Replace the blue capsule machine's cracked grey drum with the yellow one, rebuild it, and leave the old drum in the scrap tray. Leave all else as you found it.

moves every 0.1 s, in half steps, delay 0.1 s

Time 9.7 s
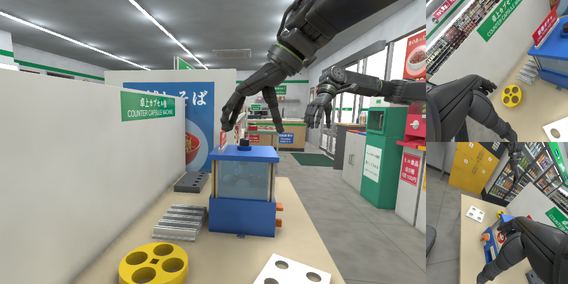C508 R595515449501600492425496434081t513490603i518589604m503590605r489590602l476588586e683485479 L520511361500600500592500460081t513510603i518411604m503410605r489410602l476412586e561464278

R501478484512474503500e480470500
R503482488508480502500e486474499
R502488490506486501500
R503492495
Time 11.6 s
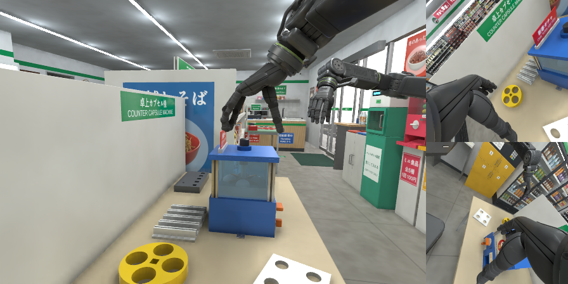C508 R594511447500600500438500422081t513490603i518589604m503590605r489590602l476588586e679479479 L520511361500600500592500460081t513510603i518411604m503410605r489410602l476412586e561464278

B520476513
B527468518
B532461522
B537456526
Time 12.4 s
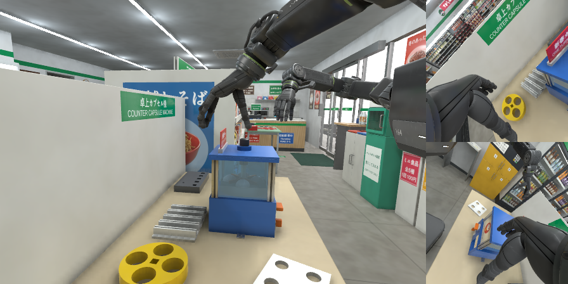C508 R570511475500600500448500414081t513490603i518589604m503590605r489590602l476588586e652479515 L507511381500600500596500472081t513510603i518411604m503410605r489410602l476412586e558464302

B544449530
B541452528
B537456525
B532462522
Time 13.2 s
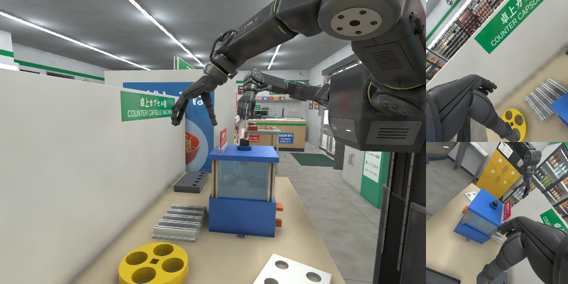C508 R539512503500600499460500408081t513490603i518589604m503590605r489590602l476588586e614479554 L489511401500600500599500485081t513510603i518411604m503410605r489410602l476412586e551464330

hold
hold
hold
hold
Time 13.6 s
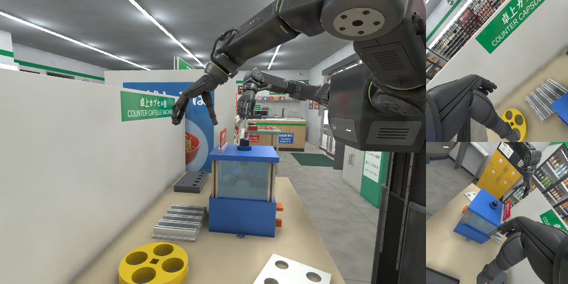C508 R539511502500600500460500408081t513490603i518589604m503590605r489590602l476588586e612479556 L489511400500600500599500485081t513510603i518411604m503410605r489410602l476412586e550464331

hold
hold
hold
hold
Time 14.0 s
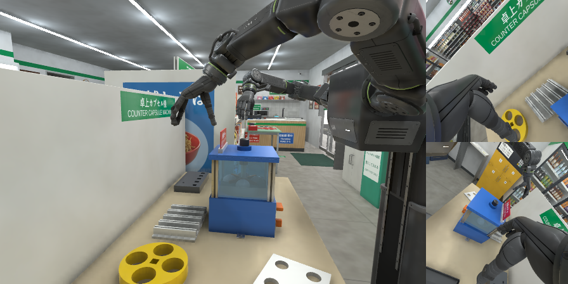C508 R539511503500600500460500408081t513490603i518589604m503590605r489590602l476588586e612479556 L489511401500600500599500485081t513510603i518411604m503410605r489410602l476412586e550464331

hold
hold
hold
hold
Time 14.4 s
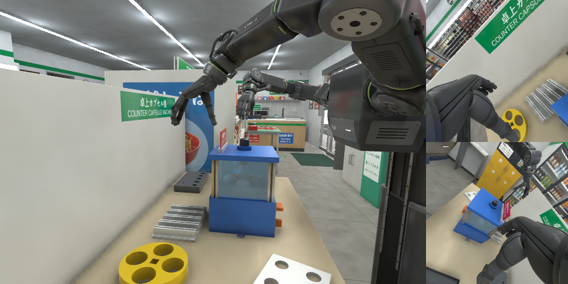C508 R539511503500600500460500408081t513490603i518589604m503590605r489590602l476588586e612479556 L489511401500600500599500485081t513510603i518411604m503410605r489410602l476412586e550464331

Ri501500500r500491501l500498501
Rm501500500r500464495l502480506
Ri502500500m502500500r502447473l505455497
Rr502458456l506449473
Rr502481463l503469461
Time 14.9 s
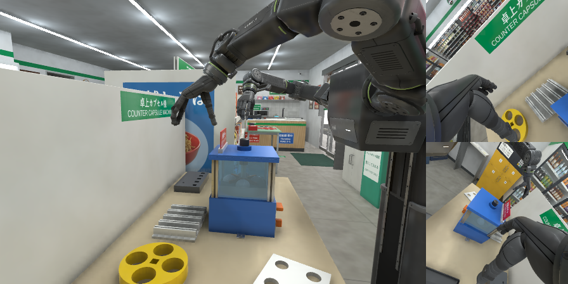C508 R539511503500600500460500408081t513490603i519589604m504590605r489552595l478564591e612479556 L489511401500600500599500485081t513510603i518411604m503410605r489410602l476412586e550464331

Rl502491469
Rl500500489
Rr500501496l501500496 Lm500501500r500501500
Rr500501497 L507498504500508500500t500494501i500506501m500506500r500506500l500504502
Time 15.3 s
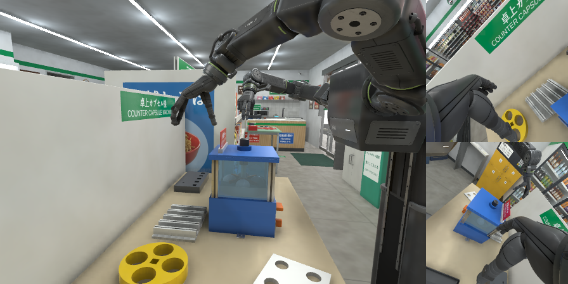C508 R539511503500600500460500408081t513489603i520589604m505590605r491533558l482532552e612479556 L489511401500600500599500485081t513510603i518411604m503410605r489410602l476412586e550464331

Rr500500499 L514498509500518500500t500489501i500511501m500512500r500512500l500509504
Rr500500499 L524498520500536500500t500488501i500513501m500512500r500512500
L532498530500552500500t500488500i500511500m500512500r500512500l500505502
L539500535500562500500t500497500i500499500m500501500r500506500l501505502
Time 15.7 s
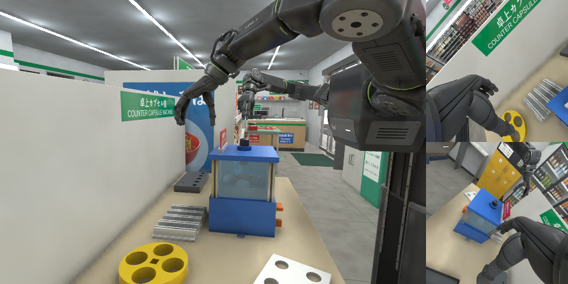C508 R539511503500600500460500408081t513489603i520589604m505590605r492533556l482532551e612479556 L490511403500600500597500477066t513500605i518422606m503421605r490421602l476420589e551465330

L543500538502568500500t500485500i500506500m500504500r500505500l501507502
L544500541502570500500t500497500i500502500m500503500r500502500l500507502e499512496
L544498541502570500500t500497500m500505500r500503500
L544498541500570500500i500503500m500504500l500502500
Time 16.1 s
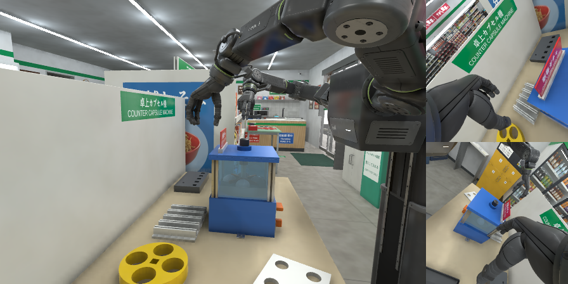C508 R539511503500600500460500408081t513489603i520589604m505590605r492533555l482532550e612479556 L497511409500600500582500442048t513489605i518428606m503427605r490429602l477427592e551467328

L544498541500570500500t501483497i500508499m500504499
L544500542500570498500t500500499i500501500m500501500r500501500
L544500542502570498500t500504500i500499500
L544500542502570498500i500498500e476516525
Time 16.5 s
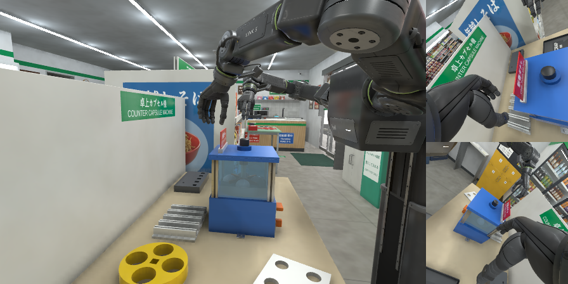C508 R539511503500600500460500408081t513489603i520589604m505590605r492533555l482532550e612479556 L504511416500600499552500414037t513482604i518433605m503432605r490430602l477429592e549469330

L544498541502570500500
L544498541500570500500
L544498541500570500500
L544500541500570500500
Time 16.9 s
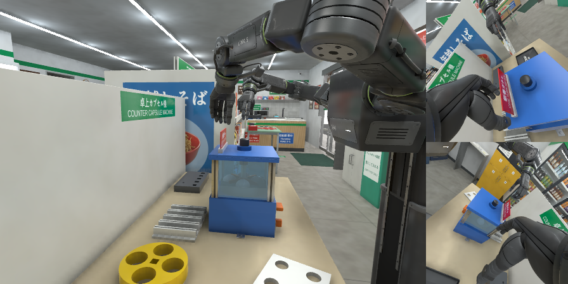C508 R539511503500600500460500408081t513489603i520589604m505590605r492533555l482532550e612479556 L511511424500600500513500401046t513490604i518431605m503431605r490431602l477429592e545472334

L544500541500570498500
L544500541500570498500e467514558
L542500540500570500500e468510563
L541502538502570500500e472506563
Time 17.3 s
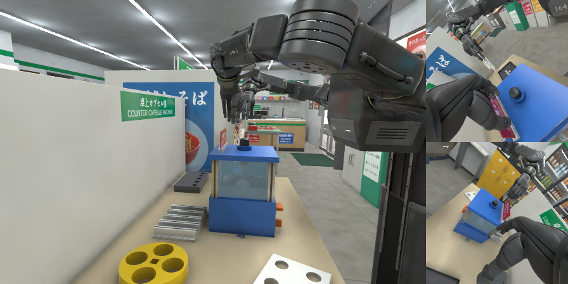C508 R539511503500600500460500408081t513489603i520589604m505590605r492533555l482532550e612479556 L518511431500600500472500404046t513490604i518431605m503431605r490431602l477429592e539476342

L539506535502570500500e475498566
L533514528500570500500e479492567
L526524522500568500500e483484566
L518530512500560500500e490480555
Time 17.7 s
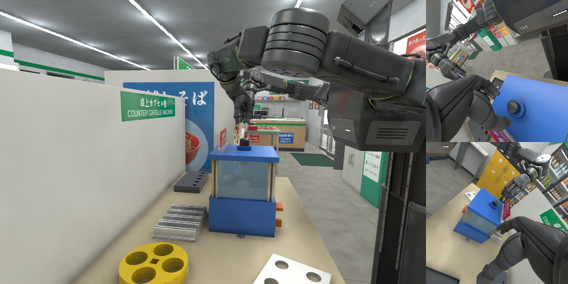C508 R539511503500600500460500408081t513489603i520589604m505590605r492533555l482532550e612479556 L525512437500600500436500423046t513490604i518431605m503431605r490431602l477429592e535475353

L509528506500548500500e492488545
L504520501500530500500e495494530
hold
L503504497500506500500
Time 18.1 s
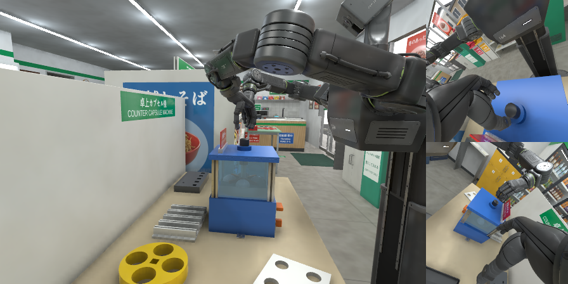C508 R539511503500600500460500408081t513489603i520589604m505590605r492533555l482532550e612479556 L526517440500600500416500446046t513490604i518431605m503431605r490431602l477429592e533473361

hold
hold
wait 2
L503498497
L503498495
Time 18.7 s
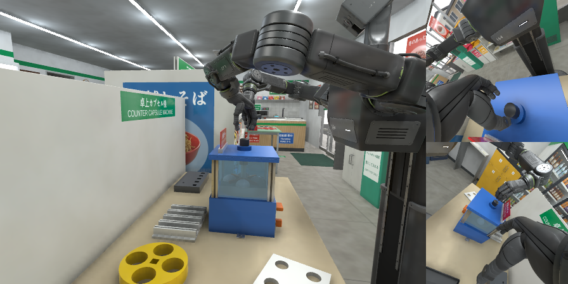C508 R539511503500600500460500408081t513489603i520589604m505590605r492533555l482532550e612479556 L526517439500600500414500448046t513490604i518431605m503431605r490431602l477429592e533473362

hold
hold
hold
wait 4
L502516498500506500500e498500508
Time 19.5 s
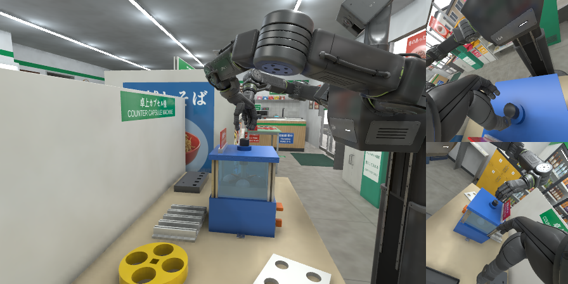C508 R539511503500600500460500408081t513489603i520589604m505590605r492533555l482532550e612479556 L527517439500600500414500448046t513490604i518431605m503431605r490431602l477429592e533473361

L502536498500510500500e497500514
L502548498500514500500e494510517
L500550498500512500500e495514515
L500542498e494522511
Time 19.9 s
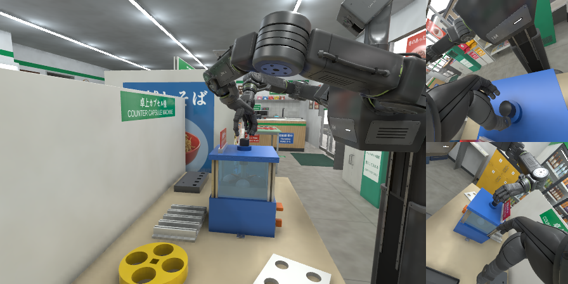C508 R539511503500600500460500408081t513489603i520589604m505590605r492533555l482532550e612479556 L527523439501600500412500453046t513490604i518431605m503431605r490431602l477429592e533473363

L500534498e497514505
L502520498e497512503
hold
hold
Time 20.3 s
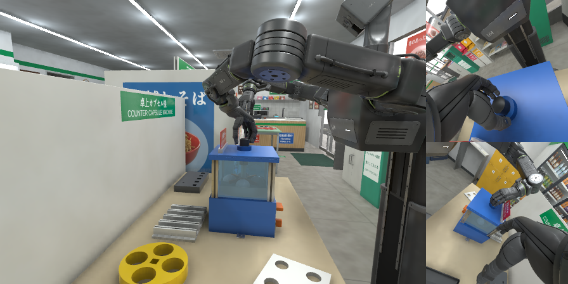C508 R539511503500600500460500408081t513489603i520589604m505590605r492533555l482532550e612479556 L526528439501600500411500455046t513490604i518431605m503431605r490431602l477429592e532476364

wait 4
Lt500494500i500505500m500505500r500505500l500505500
hold
Li500505500m500505500r500505500l500505500
Lt500496500i500505500m500505500r500505500l500505500
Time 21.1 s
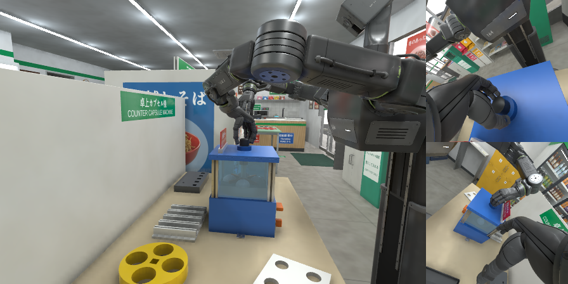C508 R539511503500600500460500408081t513489603i520589604m505590605r492533555l482532550e612479556 L527528439500600500411500455039t513486605i518435605m503435605r490434602l477433592e532476364

Lt500496500i500505500m500505500r500505500l500505500
Lt500496500i500505500m500505500r500505500l500505500
Lt500496500i500505500m500505500r500505500l500505500
Lt500496500i500505500m500505500r500505500l500505500
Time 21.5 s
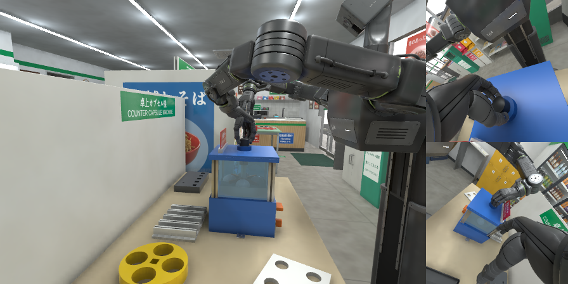C508 R539511503500600500460500408081t513489603i520589604m505590605r492533555l482532550e612479556 L527528439500600500411500455029t513482605i518441605m503440605r490440602l477439592e532476364

Lt500501500i500500499m500505500r500505500l500505500
Lt500490498i500506499m500502499r500505500l500504500
L501500496t503471490i499515495m500506497
Lt505458479i499523491m500511495
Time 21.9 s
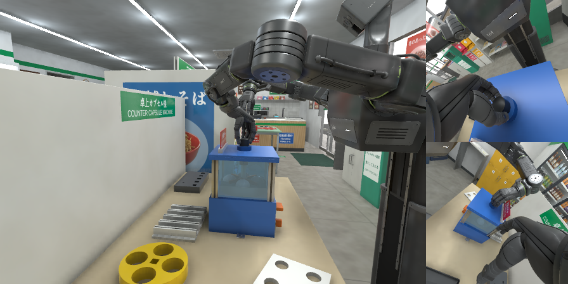C508 R539511503500600500460500408081t513489603i520589604m505590605r492533555l482532550e612479556 L527528440500600500411500455026t513481605i518442605m503444606r490447602l477445592e532476364

L503500497500486500500i499523491
L502498498500458500500t506460479i499526490m501514495r500502500l500502500
L504498499500432502500t507459477i499527489m501514494e513486450
L505498497502416500500t508457475i497528488m501515494r500501500e520476439
